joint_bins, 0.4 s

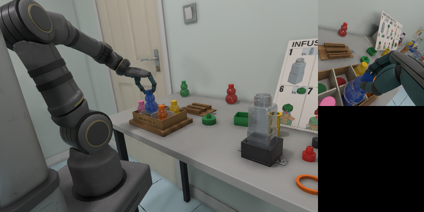R joints 17 -21 33 128 -39 67 117, 376 -21 147, 27 -10 -96, 13 -98 14, 16, tips 14 24 104, 18 54 105, 3 53 105. Torso joints 407. Base. Camera -290 -384 314, 86 42 -29, 40 -91 -13

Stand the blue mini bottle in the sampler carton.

131 140 137 143 116 115 155 4 128 128 128 128 128 128 128 128 128 128 128 128 128
